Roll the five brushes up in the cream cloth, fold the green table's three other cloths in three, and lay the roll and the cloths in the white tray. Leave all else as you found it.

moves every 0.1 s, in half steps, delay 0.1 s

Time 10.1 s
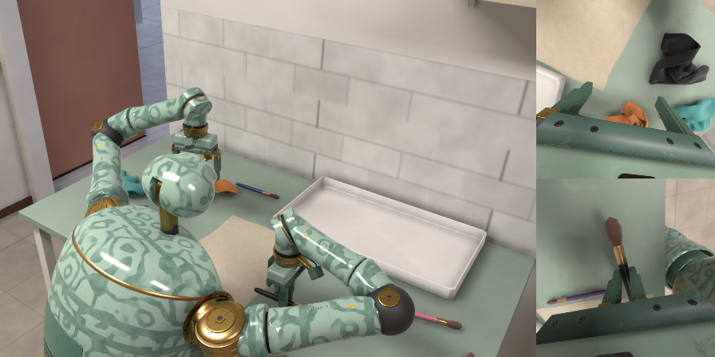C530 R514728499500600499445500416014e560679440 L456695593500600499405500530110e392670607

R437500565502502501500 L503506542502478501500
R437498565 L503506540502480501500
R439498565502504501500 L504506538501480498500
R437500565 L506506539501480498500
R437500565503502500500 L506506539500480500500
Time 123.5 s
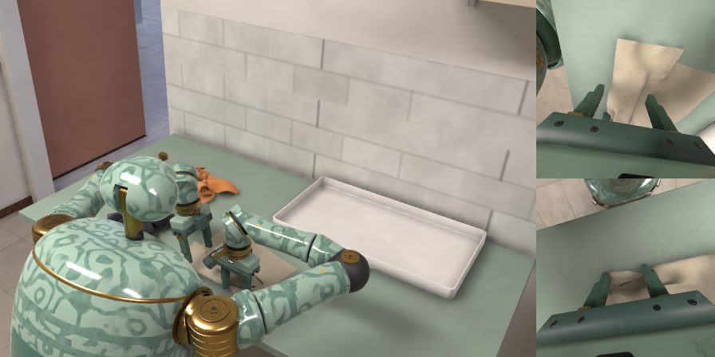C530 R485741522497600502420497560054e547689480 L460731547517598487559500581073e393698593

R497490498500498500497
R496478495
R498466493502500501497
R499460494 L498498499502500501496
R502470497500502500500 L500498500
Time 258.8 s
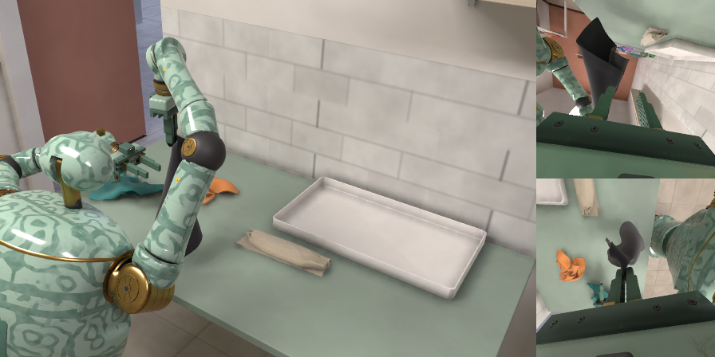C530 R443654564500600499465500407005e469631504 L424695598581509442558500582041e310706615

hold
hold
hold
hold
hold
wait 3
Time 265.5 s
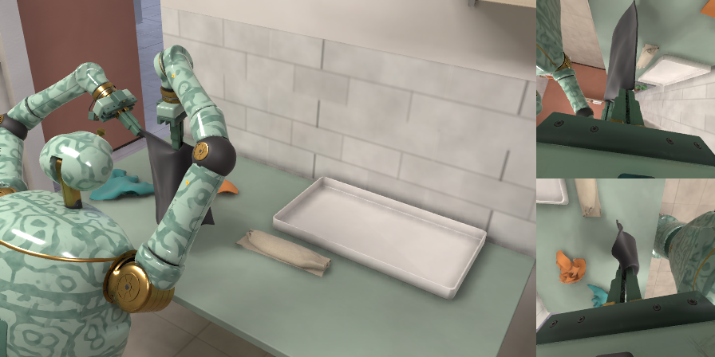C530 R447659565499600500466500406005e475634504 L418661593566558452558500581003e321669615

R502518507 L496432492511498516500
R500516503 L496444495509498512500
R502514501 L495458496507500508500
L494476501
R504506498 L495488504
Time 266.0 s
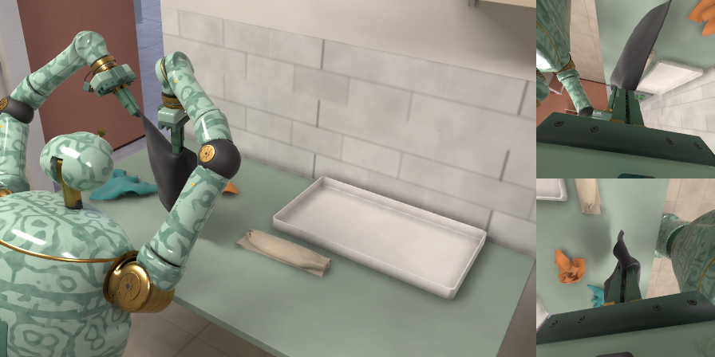C530 R447663567498600501466501406005e477636506 L418646591557571459558500581003e330654609

hold
hold
hold
hold
hold
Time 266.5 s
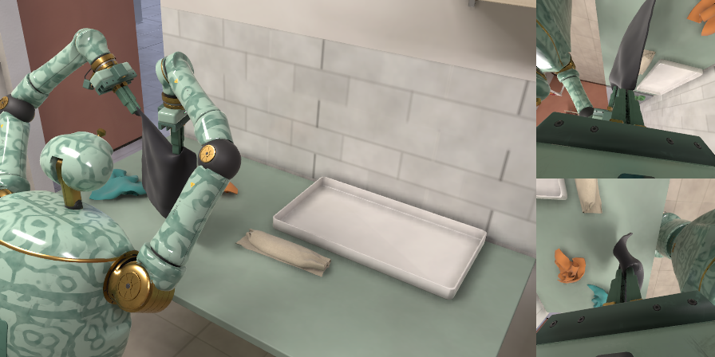C530 R447663568498600501466501406005e477636506 L418646591557571459558500581003e330653609

hold
hold
hold
hold
hold
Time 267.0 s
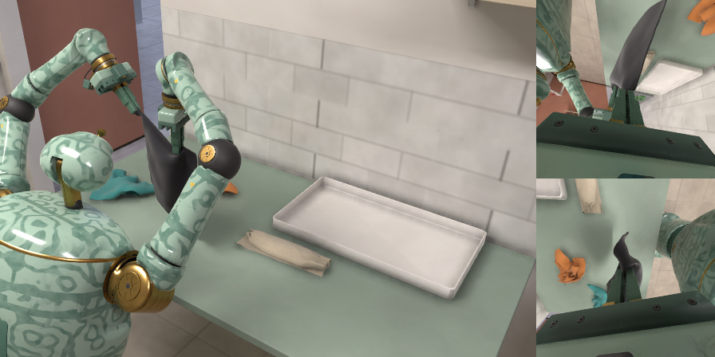C530 R447663568498600501466501406005e477636506 L418646591557571459558500581003e330653609

hold
hold
hold
R496510502496502495500 L491490506
R490516507495504494509 L488488509
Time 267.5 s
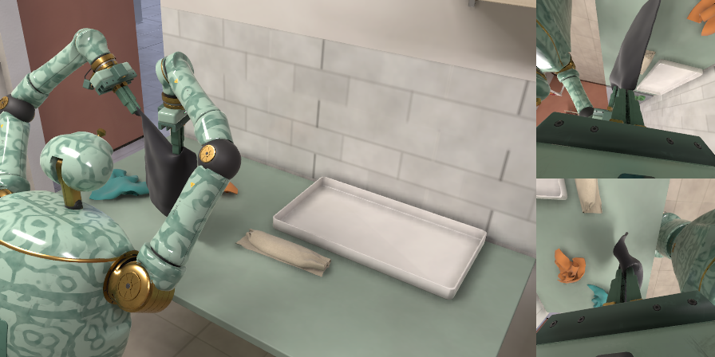C530 R447663568498600501466501406005e477636506 L418646591557571459558500581003e330653609

R490518507 L490490510498498496500
R495514504498502496512 L492492507
R499512502 L495492504500500497500
R498504499500500497508 L498498499
R501498496498504499500
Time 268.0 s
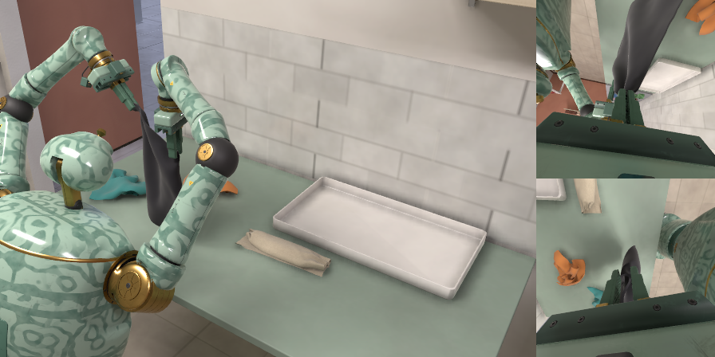C530 R445666570501600500464500407019e476637509 L416644593558570459558500582003e329653609

R510490490498512499500
R520482483500524500500
R528478476500532500503
R530482477501536498500
R526488482501538498500
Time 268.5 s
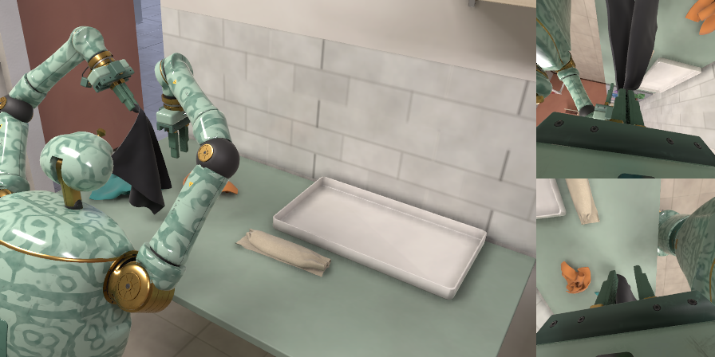C530 R449663566501600499450500413030e477636506 L416644592558570459558500582003e329653609

R522496484500538500500
R517502488500536500500
R516504489501536498500
R514504491500538497500 L501498498
R514504491498538499500
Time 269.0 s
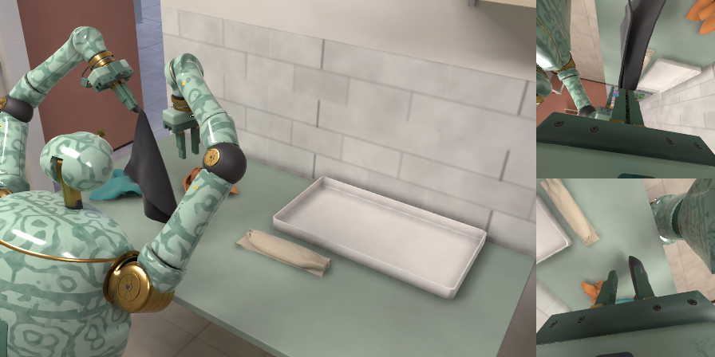C530 R455663563501600499423501436030e481636501 L417644593558570459558500582003e329653609

R512506491500536500500 L500500497
R512508491501536498500 L500500497
R512508494501536498500 L501498496
R511508496500538500500 L502498497
R509510494500538500500
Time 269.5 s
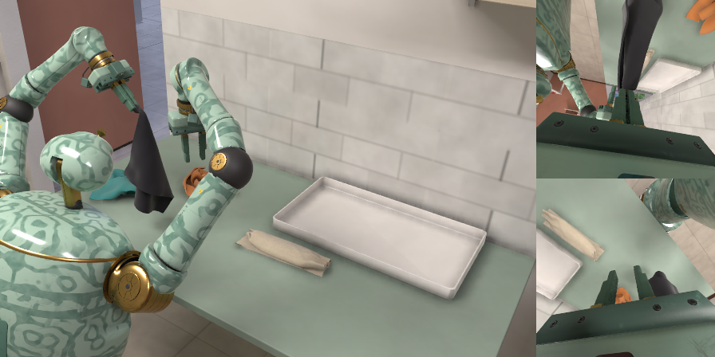C530 R458665561502600499405502467030e484638499 L417644592558570459558500582003e330653609

R509510492500536500500 L501498498
R508510493501536498500
R509510494501536498500 L501498496
R509512494500536500500
R509512494500538500500 L502500497
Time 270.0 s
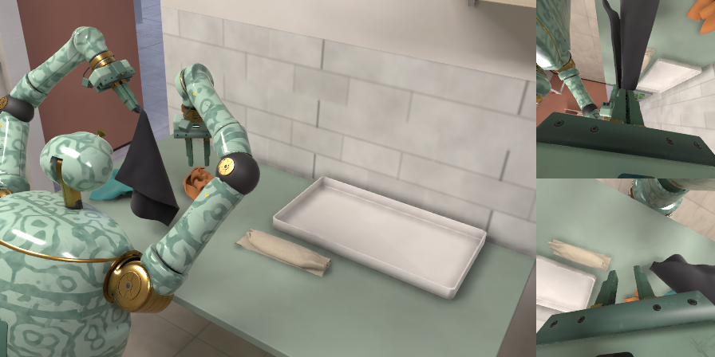C530 R461668560502600499400502502030e488640498 L417644592558570459558500582003e330653609

R508512496500536500500
R502506497500520500500 L500498497
hold
R498498499
hold
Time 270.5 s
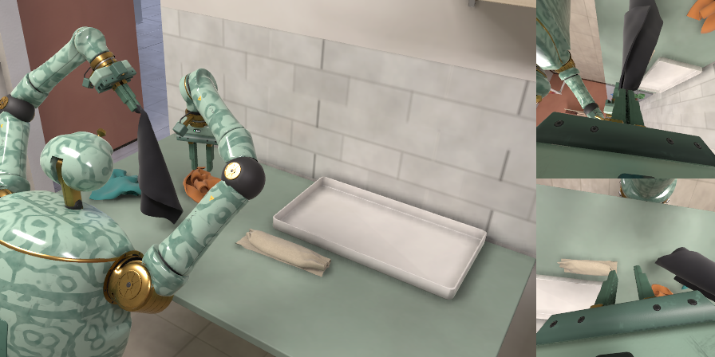C530 R463670559501600499403501526030e490642498 L418644591558570459558500582003e330653609

hold
R502504497501516498500
R506510495501532498500 L501498498
R508514493500538500500 L502498497
R506514495500538500500 L502500497
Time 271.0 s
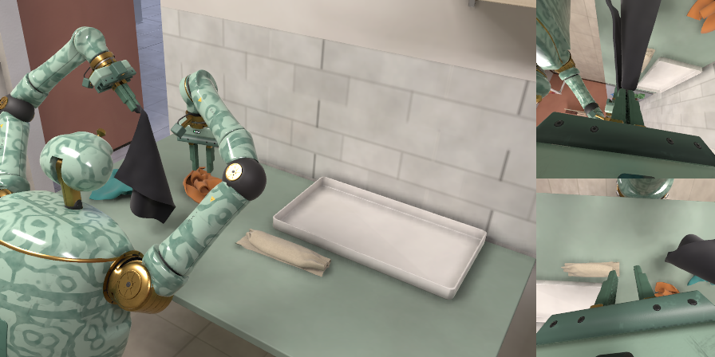C530 R463671559502600499407502537030e491643497 L418644591558570459558500582003e330653609

R506514495500538500500 L501500496
R506512495500536500500 L501498496
R505512494500536500500 L502498497
R505512494499536502500 L502498497
R505512494500538503500 L502498497
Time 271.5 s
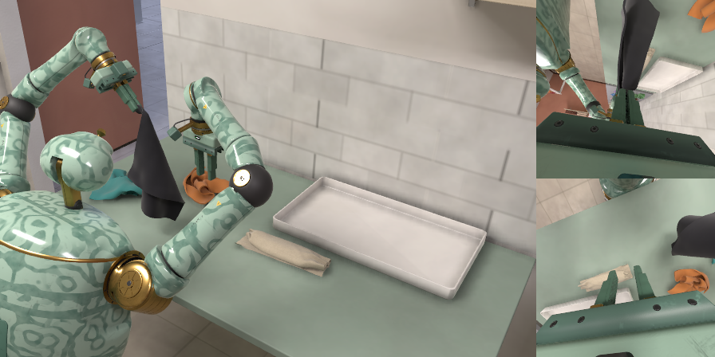C530 R465675557501600499426501567030e495646496 L419644591558570459558500582003e331653609

R504514495501538506500 L502498497
R502514494500536507500 L502498494
R504514495500536507500 L502498497
R502512497500536507500e520528500 L502498497
R501512496500536510500 L502498497
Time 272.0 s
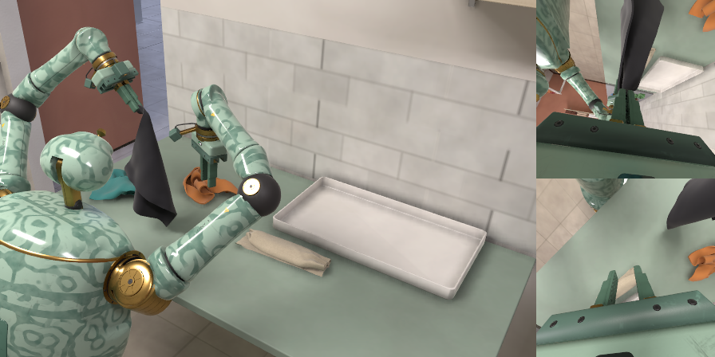C530 R467679556495600500454498589030e499652496 L420644590558570459558500582003e332652608

R501514496500534510500 L502498497
R501514496500534510500 L502496497
R501512496500536510500 L501496496
R501512498500536513500 L502496494
R500514497500534513500
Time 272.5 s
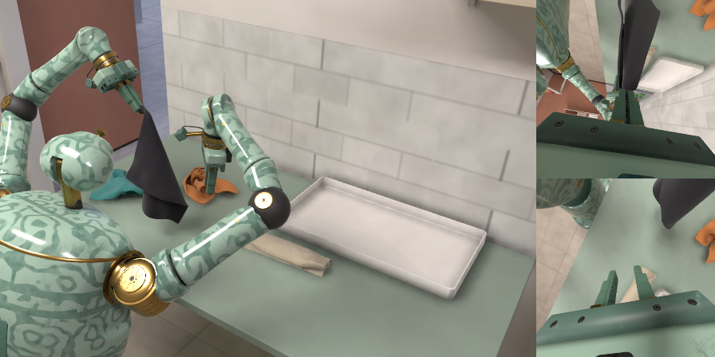C530 R467683556486599503487495599030e504659495 L421644590558570459558500582003e332652608

R500514497500534513500 L502498497
R498512499500534513500 L502498497
R500512500500534513500 L502496497
R500512500502534514500 L502496497
R498512499502534514500 L504498495
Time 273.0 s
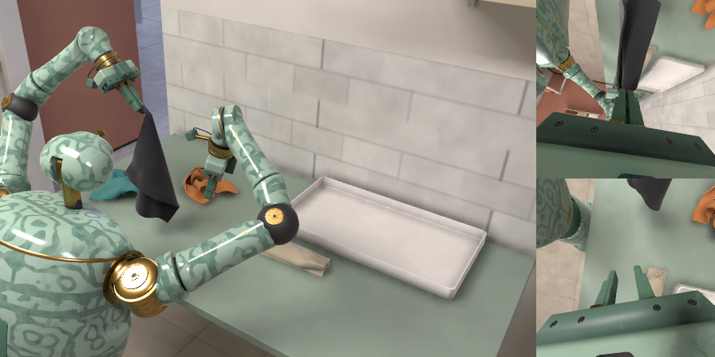C530 R467687556476597510520495598030e509668492 L421643589558570459558500582003e333651608

R498512499502534514500 L504498495
R498512499500536513500 L502498497
R499510502500534513500 L502496497
R499510502503532512500 L502496497
R498506499501520508500
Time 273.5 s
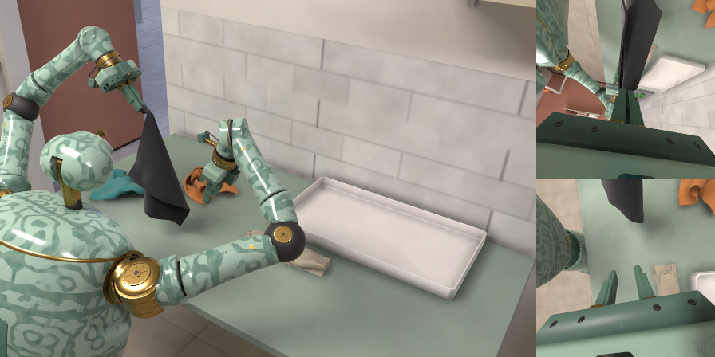C530 R467691556469593521551498586030e513676488 L422643588558570459558500582003e334651608

R498502499
hold
hold
hold
hold
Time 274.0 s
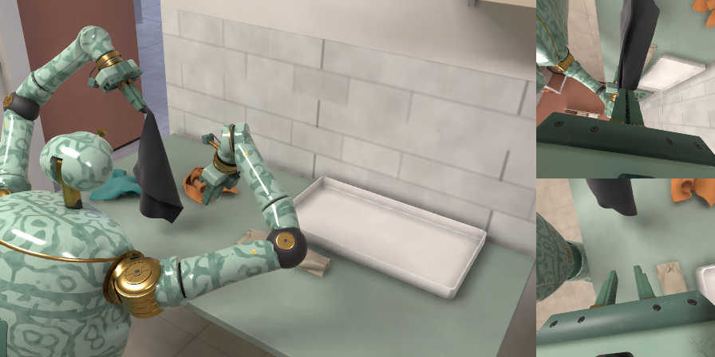C530 R467692556467591524559500581030e513678487 L423643588558570459558500582003e334651608

hold
hold
hold
hold
hold
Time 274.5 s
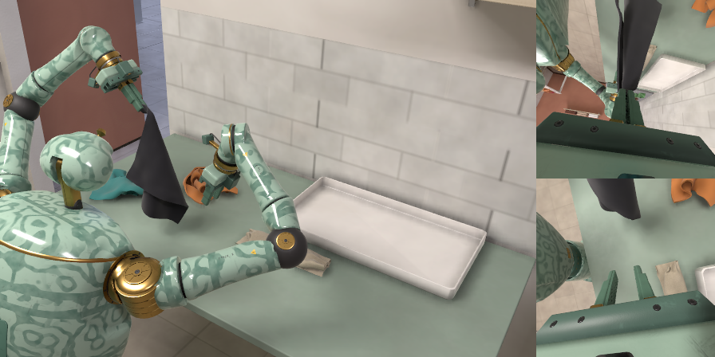C530 R467692556467591524559500581030e513678487 L423643588558570459558500582003e334651608

hold
hold
hold
hold
hold
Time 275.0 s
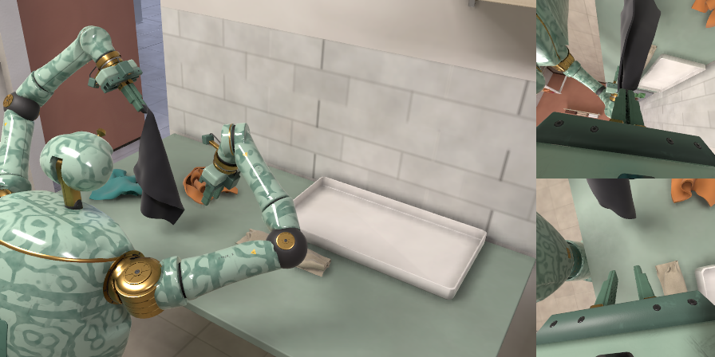C530 R467692556467591524559500581030e513678487 L423643588558570459558500582003e334651608

hold
hold
hold
hold
hold
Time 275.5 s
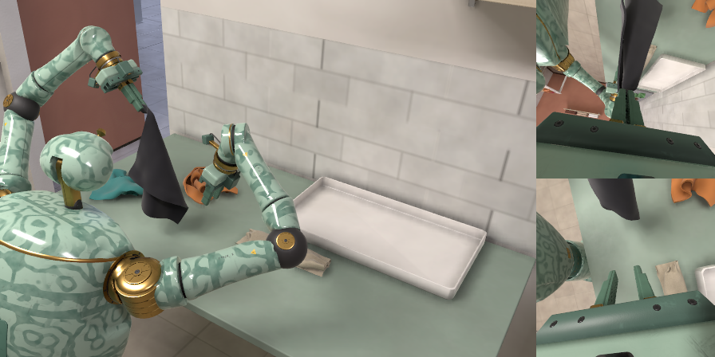C530 R467692556467591524559500581030e513678487 L423643588558570459558500582003e334651608

hold
hold
hold
hold
hold
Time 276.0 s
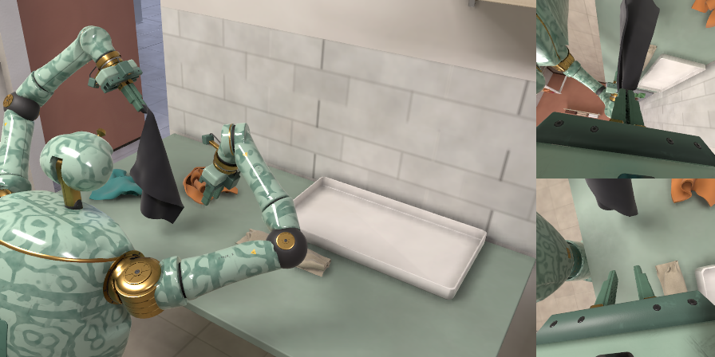C530 R467692556467591524559500581030e513678487 L423643588558570459558500582003e334651608

hold
hold
hold
hold
hold
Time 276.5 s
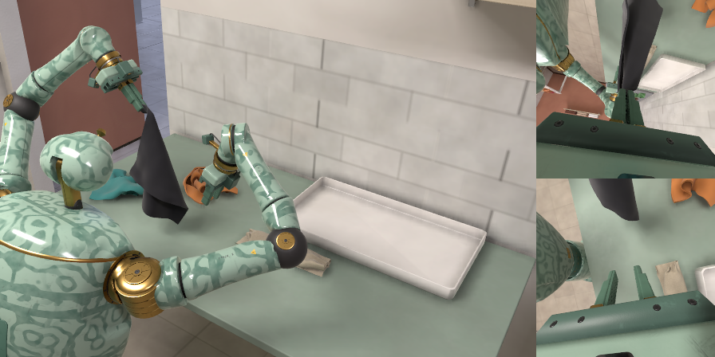C530 R467692556467591524559500581030e513678487 L423643588558570459558500582003e334651608

hold
hold
hold
hold
hold
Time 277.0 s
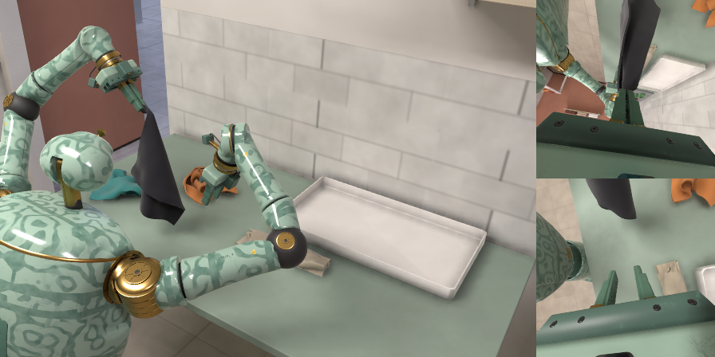C530 R467692556467591524559500581030e513678487 L423643588558570459558500582003e334651608

hold
hold
hold
hold
hold
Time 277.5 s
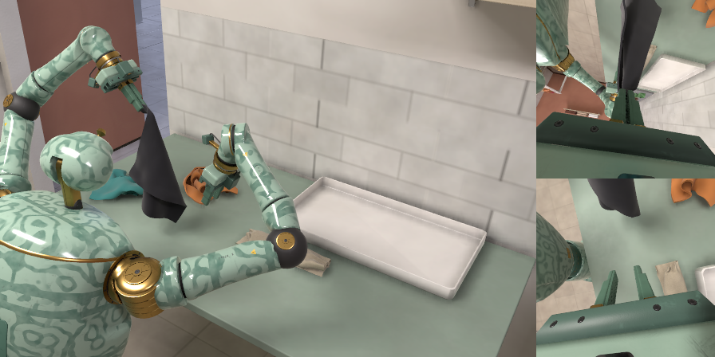C530 R467692556467591524559500581030e513678487 L423643588558570459558500582003e334651608

hold
hold
hold
hold
hold
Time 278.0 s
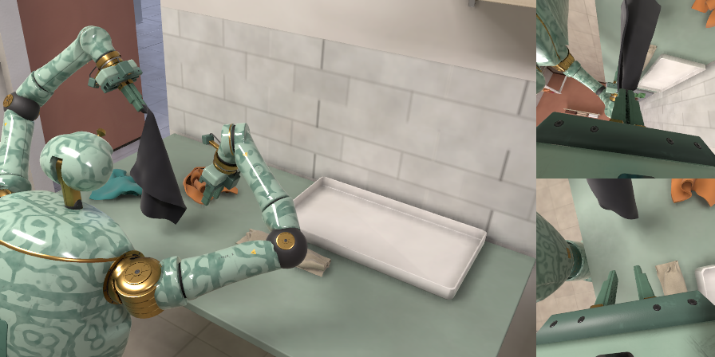C530 R467692556467591524559500581030e513678487 L423643588558570459558500582003e334651608

hold
hold
hold
hold
hold
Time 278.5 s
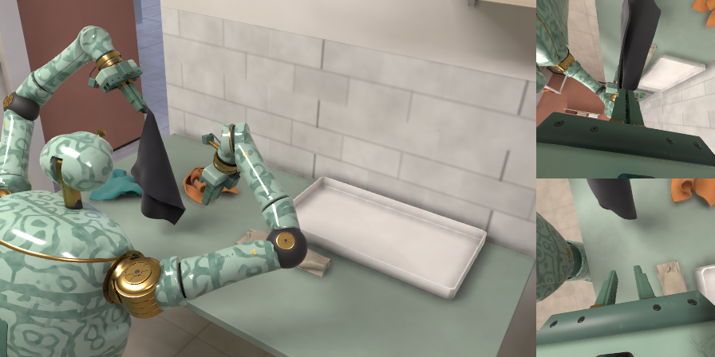C530 R467692556467591524559500581030e513678487 L423643588558570459558500582003e334651608

hold
hold
hold
hold
hold
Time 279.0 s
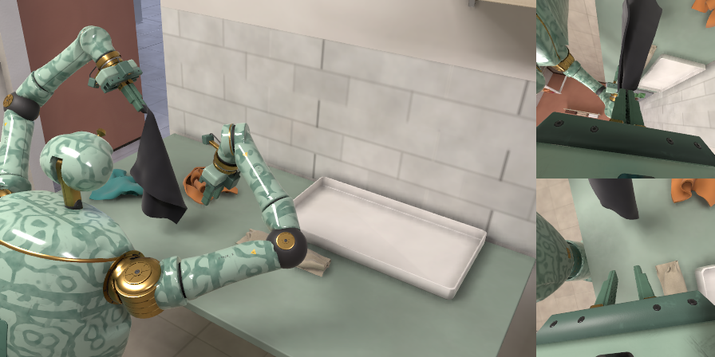C530 R467692556467591524559500581030e513678487 L423643588558570459558500582003e334651608

hold
hold
hold
hold
hold
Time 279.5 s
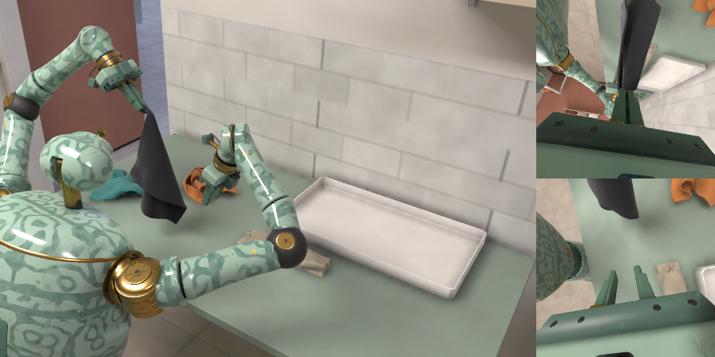C530 R467692556467591524559500581030e513678487 L423643588558570459558500582003e334651608

hold
hold
hold
hold
hold
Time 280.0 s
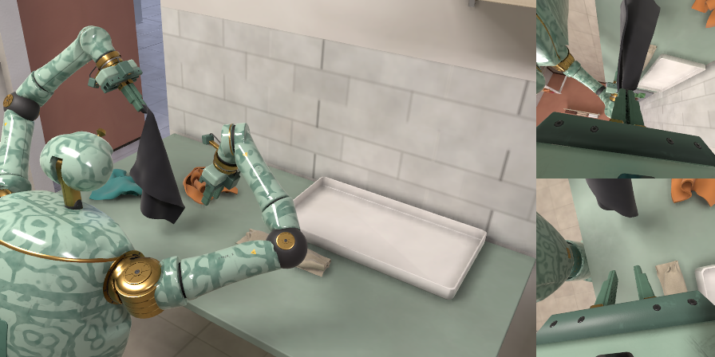C530 R467692556467591524559500581030e513678487 L423643588558570459558500582003e334651608

hold
hold
hold
hold
hold
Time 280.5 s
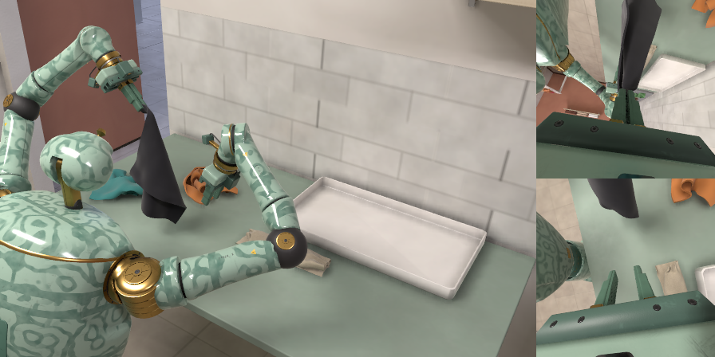C530 R467692556467591524559500581030e513678487 L423643588558570459558500582003e334651608

hold
hold
hold
hold
hold
hold
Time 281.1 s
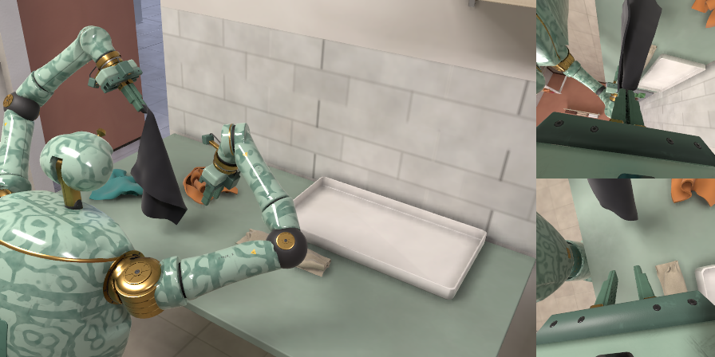C530 R467692556467591524559500581030e513678487 L423643588558570459558500582003e334651608

hold
hold
hold
hold
hold
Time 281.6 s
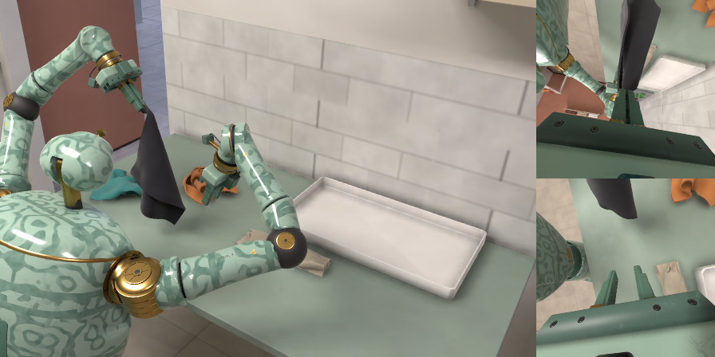C530 R467692556467591524559500581030e513678487 L423643588558570459558500582003e334651608

hold
hold
hold
hold
hold
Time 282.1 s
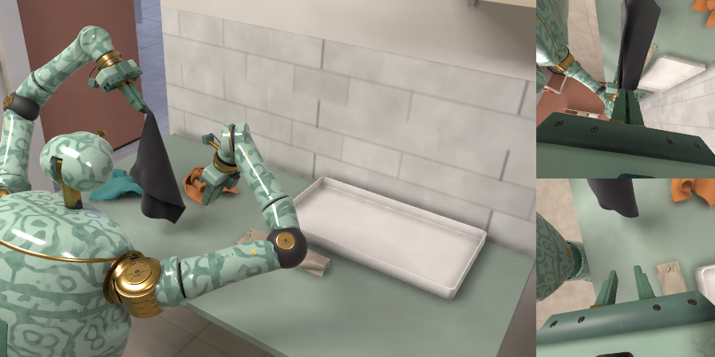C530 R467692556467591524559500581030e513678487 L423643588558570459558500582003e334651608

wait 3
R498500499504498505500 L498500496502506501500
R496502499508496509500 L498502493504512505500
R496504499510494513500 L500504493507518508500
R494506501511494518500 L499504494508524509500
R494506501513494520500 L498506493508526509500
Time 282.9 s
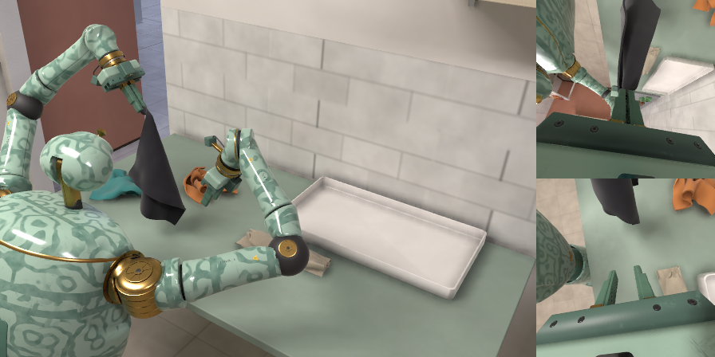C530 R466692556459587528556500583030e514682485 L423644587551574456566499575003e337650607

R493506500513492520500 L498506493510526510500
R492506501513492520500 L498504493510526510500
R493506502512494521500 L498504493511524508500
R494506501512494521500 L498506493511524508500
R493506500514492521500 L498504493510526507500
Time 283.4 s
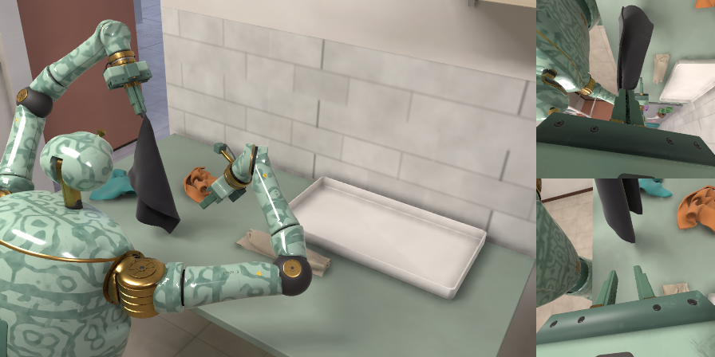C530 R465694557442574534551500586030e516691480 L422645586533582453582500557003e346645603

R492508501514492521500 L498504493511526506500
R492508501512492521500 L496504495512526507500
R493506502510492520500 L496504495512526507500
R493506502512492521500 L498504493512526504500
R491506506512494521500 L498506496513524502500
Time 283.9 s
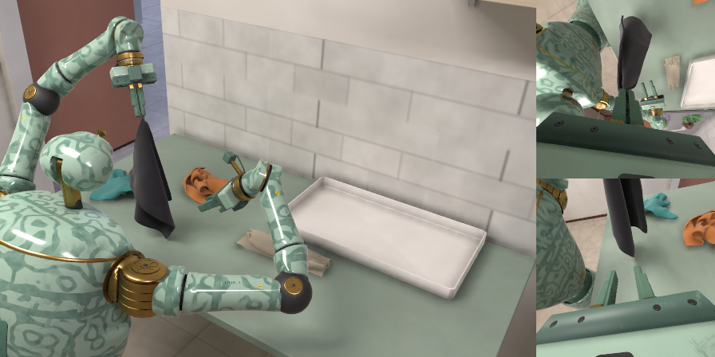C530 R463697558426557536544499590030e516700476 L422647585516588456594500535003e353640598

R490508507509494522500 L495504496515524504500
R490506507509494522500 L496504495515526504500
R490506507509494522500 L496504495515526504500
R488506509509494522500 L496506495516524502500
R490508510509496522500 L496504495517524500500
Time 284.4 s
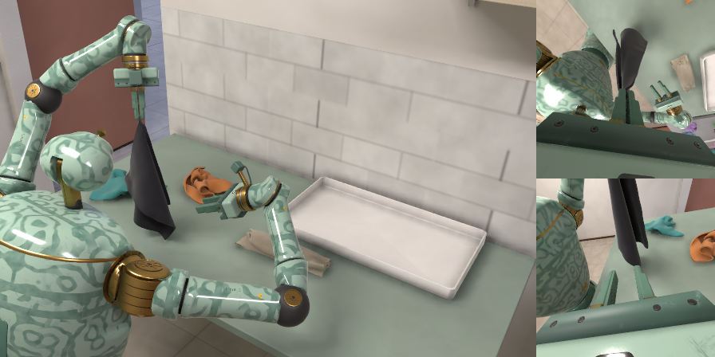C530 R461699560414537536538500592030e515709475 L421649584504594466599500512003e358636591

R490508510509496522500 L496502495517524500500
R490506507508496519500 L496502495514524501500
R492504507506496515500 L498502496512518501500
R494504505504496511500 L497502498508512499500
R495502504502498507500 L497500498504508498500
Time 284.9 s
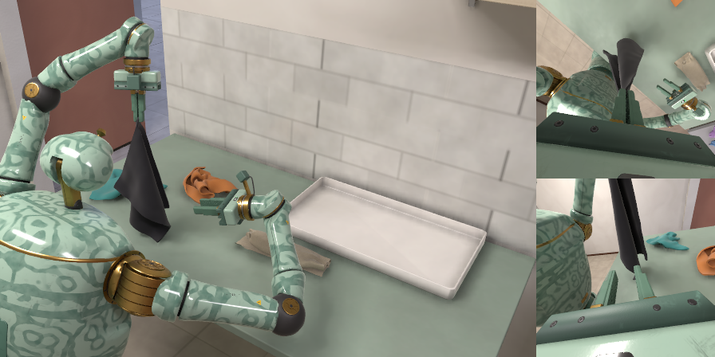C530 R459701562408519534535500594030e514717476 L421650583498598478600500493003e359632585

R497498500
hold
hold
hold
hold
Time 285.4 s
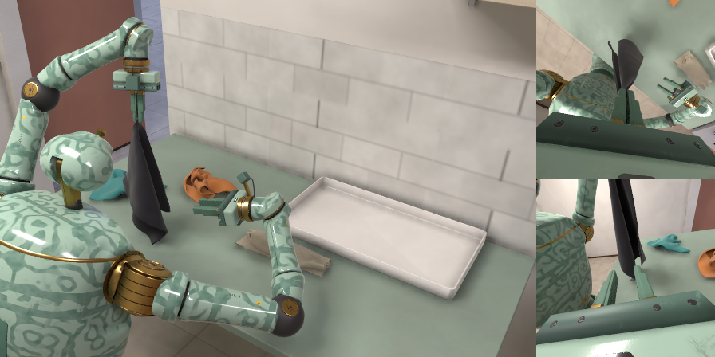C530 R458701563408517534534500594030e513718476 L420650583498598479600500490003e358632585

hold
hold
hold
hold
hold
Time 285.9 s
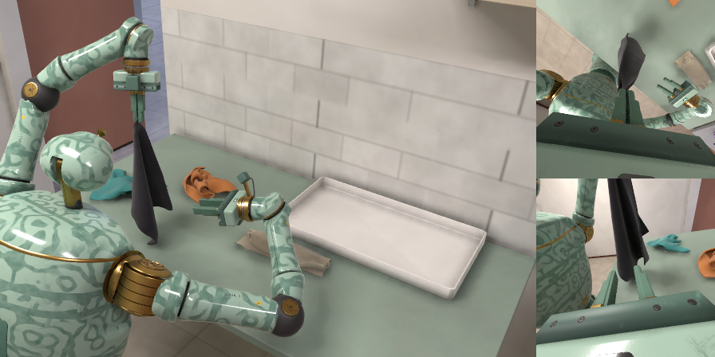C530 R458701563408517534534500594030e513718476 L420650583498598479600500490003e358632585

hold
hold
hold
hold
hold
